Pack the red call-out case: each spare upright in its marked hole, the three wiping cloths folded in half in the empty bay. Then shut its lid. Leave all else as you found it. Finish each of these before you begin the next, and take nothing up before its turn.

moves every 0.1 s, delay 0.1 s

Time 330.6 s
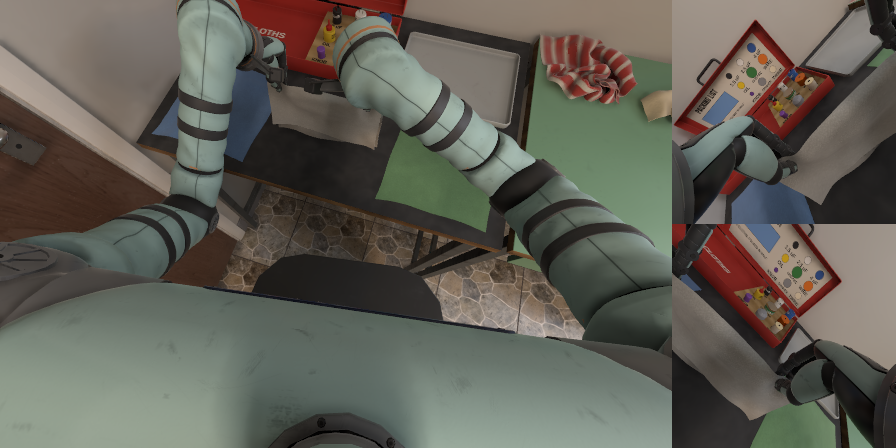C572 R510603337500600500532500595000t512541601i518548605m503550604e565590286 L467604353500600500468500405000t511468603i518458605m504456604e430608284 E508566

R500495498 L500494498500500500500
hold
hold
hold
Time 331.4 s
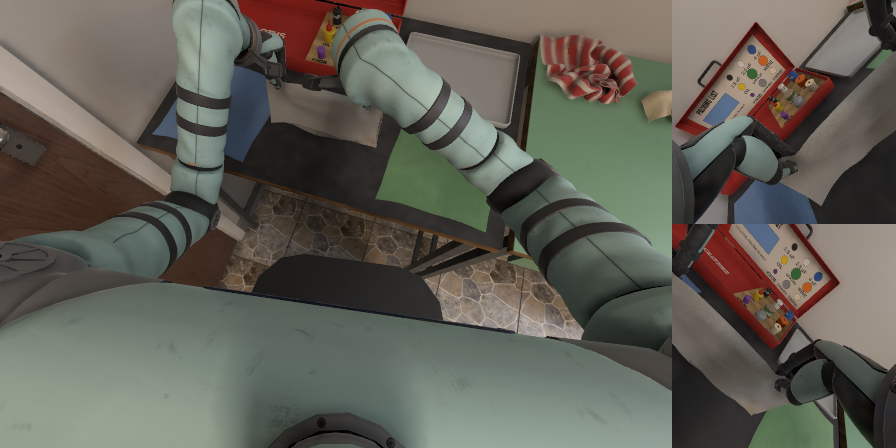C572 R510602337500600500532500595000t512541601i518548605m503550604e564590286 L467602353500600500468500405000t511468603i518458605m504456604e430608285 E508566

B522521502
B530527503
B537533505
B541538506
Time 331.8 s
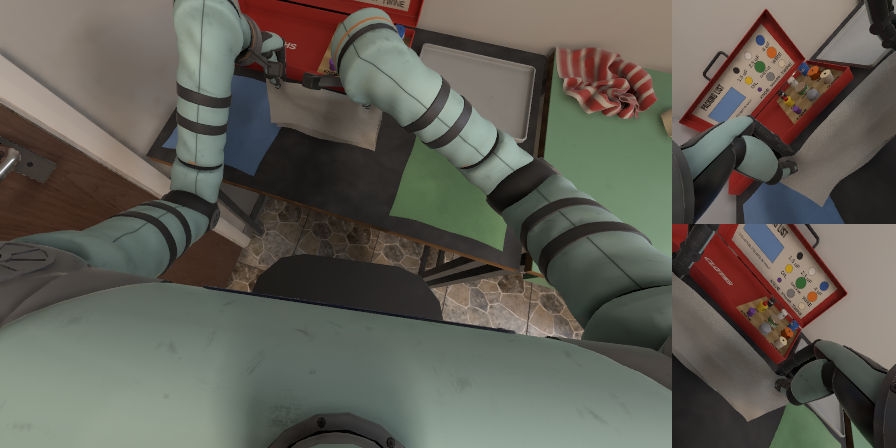C572 R510602337500600500532500595000t512541601i518548605m503550604e565590285 L467603354500600500468500405000t511468603i518458605m504456604e432608284 E508566

B544542505
B546543505
B547543506
B545541506
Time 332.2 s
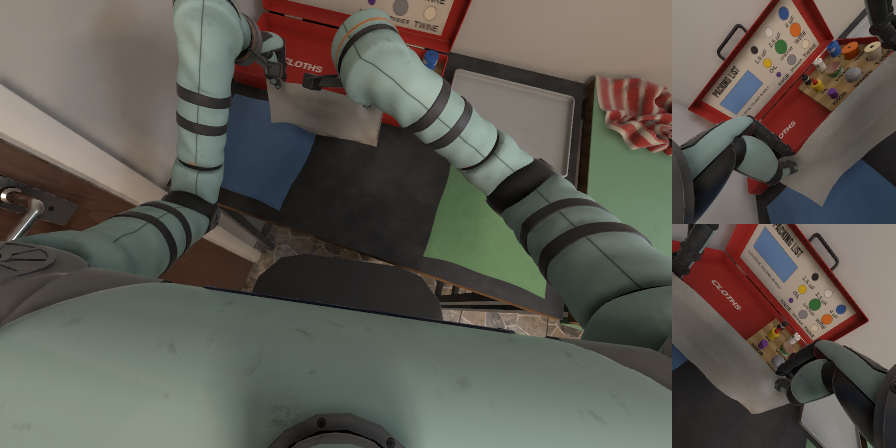C572 R510602336500600500532500595000t512541601i518548605m503550604e566590283 L467603353500600500468500405000t511468603i518458605m504456604e433608282 E508566

B541538505
B536533505
B530527504
B522521503
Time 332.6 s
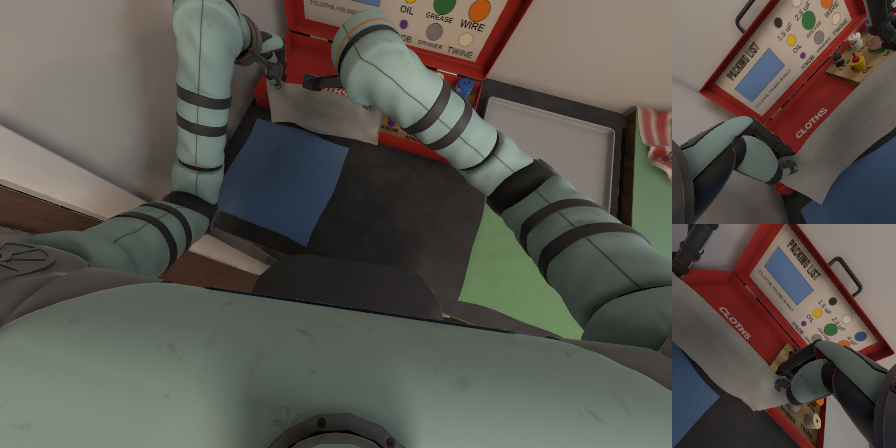C573 R510602336500600500532500595000t512541601i518548605m503550604e566590282 L468603352500600499468500405000t511468603i518458605m504456604e433608282 E508566

B514513501
B506505500
hold
hold
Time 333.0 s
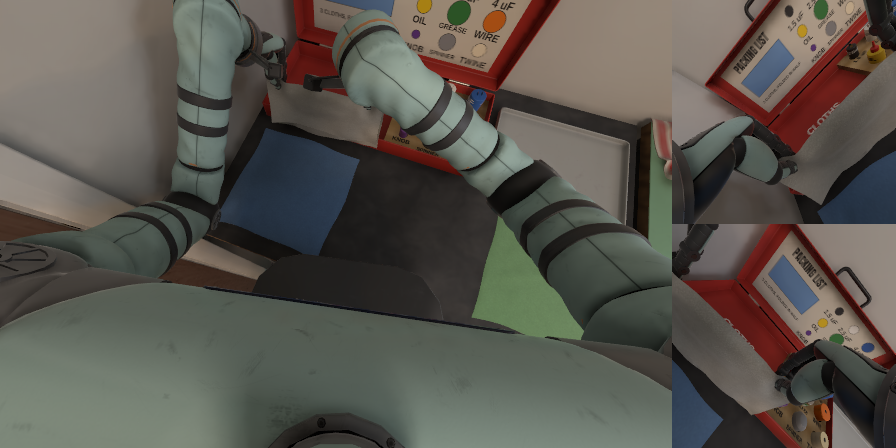C573 R511602336500600500532500595000t512541601i518548605m503550604e565590284 L468603352500600500468500405000t511468603i518458605m504456604e432608284 E508566

hold
hold
hold
hold
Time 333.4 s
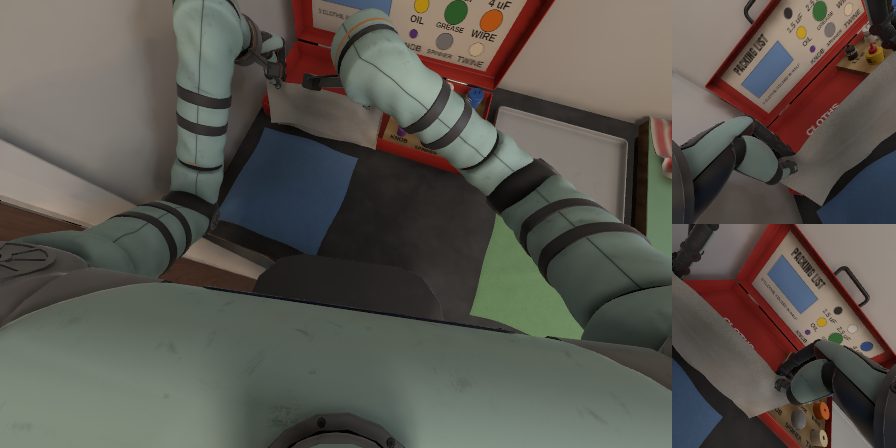C572 R510602336500600500532500595000t512541601i518548605m503550604e564590286 L467603353500600500468500405000t511468603i518458605m504456604e430608285 E508566

hold
hold
hold
hold
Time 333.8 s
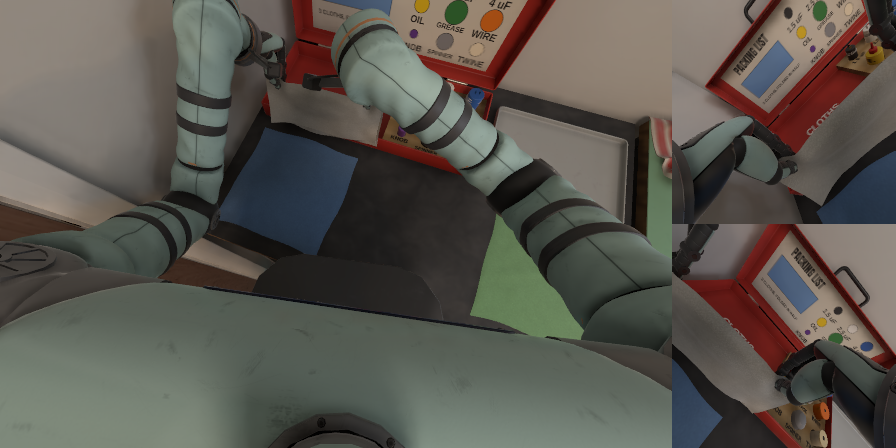C572 R510602336500600500532500595000t512541601i518548605m503550604e564590286 L467603353500600500468500405000t511468603i518458605m504456604e430608285 E508566

hold
hold
hold
hold
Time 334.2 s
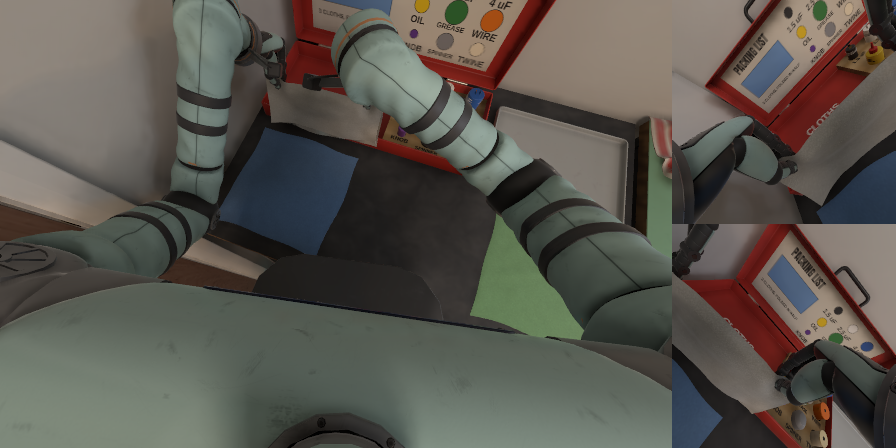C572 R510602336500600500532500595000t512541601i518548605m503550604e564590286 L467603353500600500468500405000t511468603i518458605m504456604e431608285 E508566

hold
hold
hold
hold
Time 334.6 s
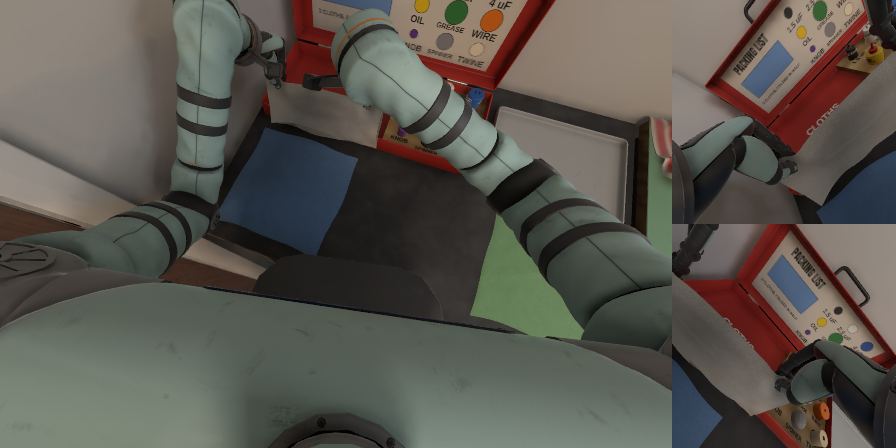C572 R510602336500600500532500595000t512541601i518548605m503550604e564590286 L467603353500600500468500405000t511468603i518458605m504456604e430608285 E508566

hold
hold
hold
R500499500 L500499500
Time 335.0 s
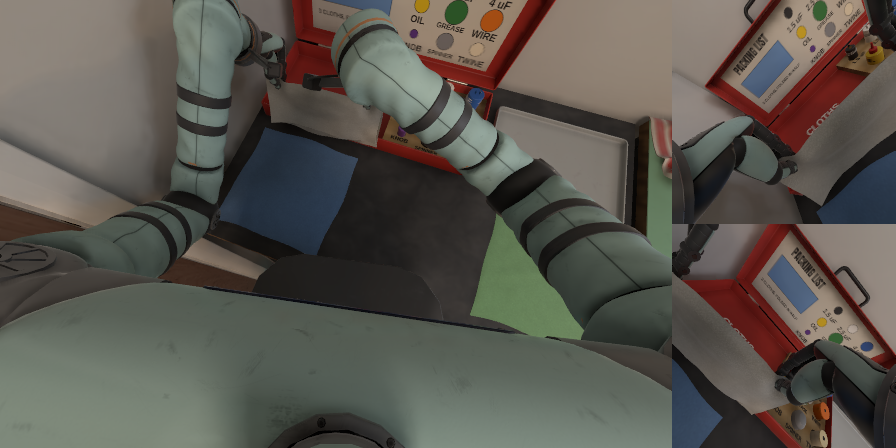C572 R510602336500600500532500595000t512541601i518548605m503550604e564590286 L467603353500600500468500405000t511468603i518458605m504456604e430608285 E508566

R500501502 L500501502
R500503503 L500502505
R499505505500501500500 L499503507500501500500
R499506507 L499505509
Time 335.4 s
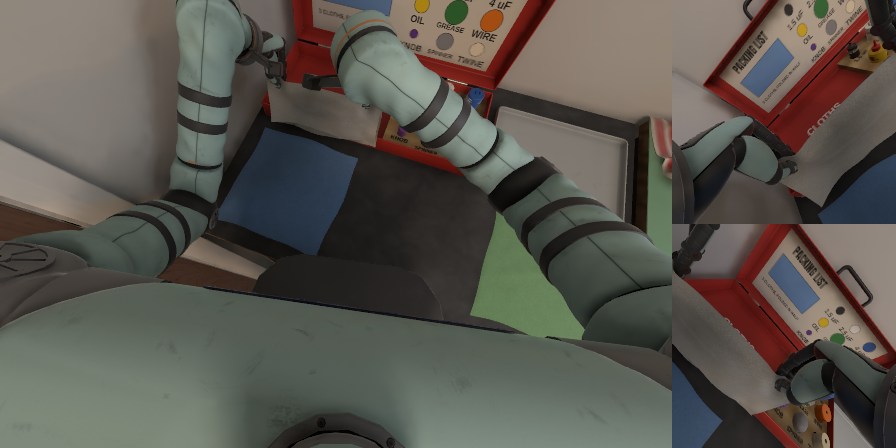C572 R510604338500600500532500595000t512541601i518548605m503550604e564590286 L467604355500600500467500405000t511468603i518458605m504456604e430607286 E508566

R499507509 L500506511501501500500
R501509511501501500500 L501507512
R502509513 L502508514501501500500
R504509514500501501500 L504509515
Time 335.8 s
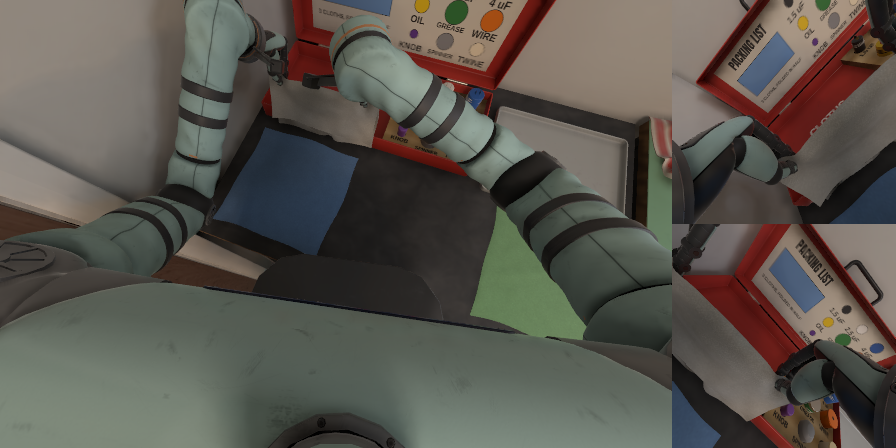C572 R510608343501600500534500594000t512541601i518548605m503550604e564588287 L467608360500600500466500406000t511468603i518458605m504456604e429606287 E508566

R505509514500502501500 L505509515500501500500
R506509515 L506508515500502500500
R507509515 L506508515
R507509515 L506509515
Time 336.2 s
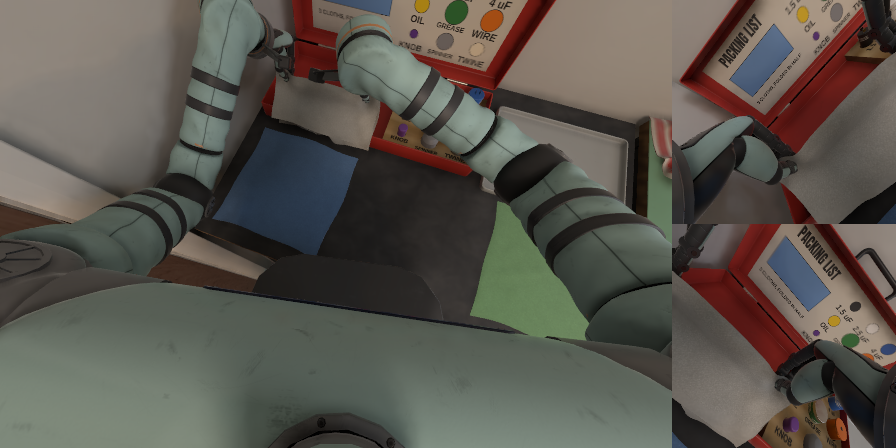C572 R512613350500600500536500593000t512541601i518548605m503550604e565586289 L469613368500600499464499407000t511468603i518458605m504456604e429604290 E508566

R506509514 L506510515501500500500
R506510513 L506510514
R507511513 L506510514
R507511513 L506511514
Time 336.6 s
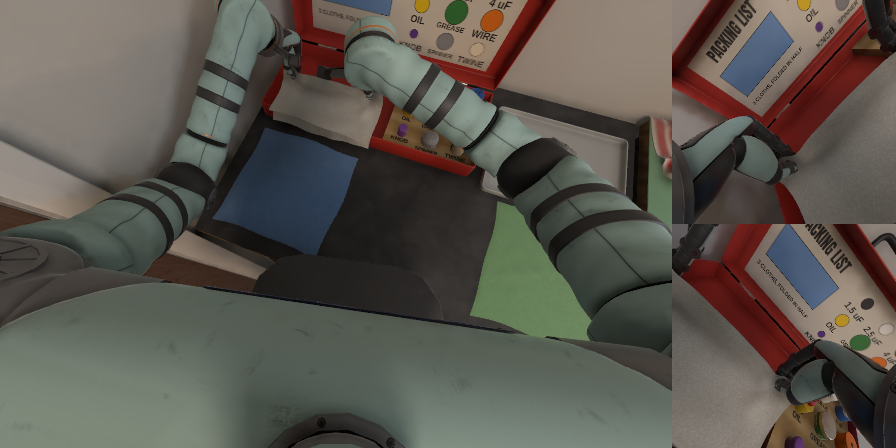C572 R514618357500600500536500593000t512541601i518548605m503550604e566584290 L472618375500600500464500407000t511468603i518458605m504456604e431601293 E508566

R506511513 L506512513
R506511513 L506512513
R506511513 L506511513
R506510513501501500500 L506510513
